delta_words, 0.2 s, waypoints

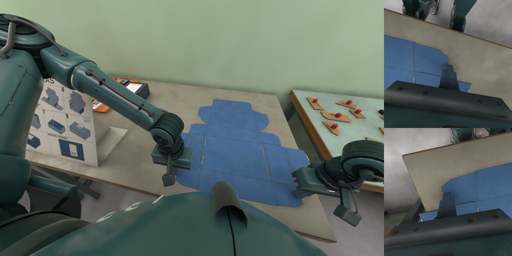R 333 427 129, -1 100 1, -98 -1 18, 0. L -54 421 200, 0 100 0, -98 0 19, 0. Base. Head 12 46. Camera 442, 0 72 69, 100 0 0

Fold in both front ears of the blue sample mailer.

R right 6 down 11 near 1 tipnear 1 tipright 1 L left 9 down 4 away 2 tipaway 0 B500500500
